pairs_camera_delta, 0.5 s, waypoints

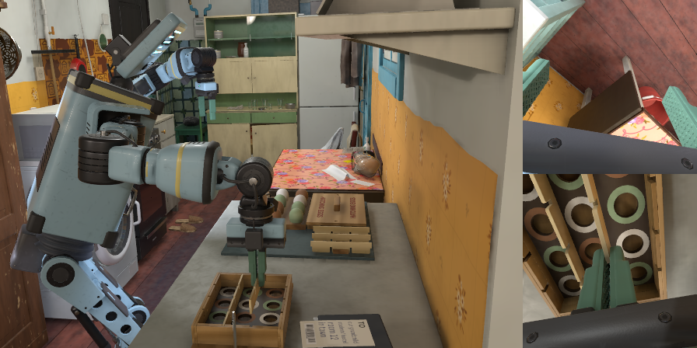R -7 209 982, 3 98 19, 99 0 -13, 3. L -200 -221 1834, 3 97 25, -42 -22 88, 110. Base. Camera 540, -3 -97 -25

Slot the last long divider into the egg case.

R: position x=+2 y=+12 z=+1 rotation rx=+0.5 ry=+0.4 rz=+0.1 grip=-3 | L: position x=+0 y=+0 z=+0 | base forward=+0 left=+0 turn_left=+0.0
